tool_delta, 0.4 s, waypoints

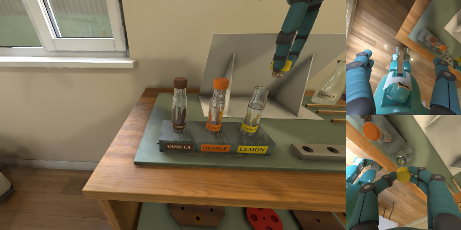R 212 49 285, 1 100 0, 69 0 72, 21, tips 0 -21 145, 12 17 146, -12 18 146. L -131 -146 215, 0 100 0, 89 0 45, 126, tips 0 75 145, 12 -74 147, -12 -74 147. Base. Head -27 31. Camera 281, 0 52 86, 100 0 0

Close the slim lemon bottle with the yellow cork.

R511497514499500500485t500525488i500479492m500479491 L500500500 B500500500
